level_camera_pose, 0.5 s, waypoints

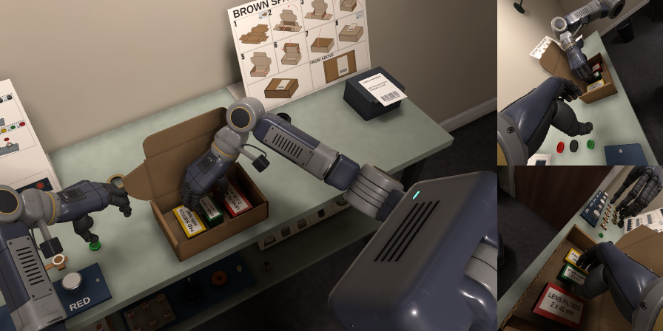R -107 900 659, 0 100 0, -85 0 -53, 40, tips 14 18 124, 21 72 126, 4 73 126, -13 72 122, -27 69 110. L -291 806 544, 15 98 14, -72 21 -66, 62, tips 15 -8 124, 21 -85 125, 4 -85 125, -12 -86 122, -28 -88 109. Base. Camera 1758, -2 76 65, 100 2 0
R473725415500600500415500447040t500500500i500500500m500500500r500500500l500500500 L427702386515598514428521434062t500500500i500500500m500500500r500500500l500500500 B500500500

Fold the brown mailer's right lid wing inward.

R482705415500600500415500447040t500502500i500501500r500502500l500508500 L427701386515598514428521434061i500501500
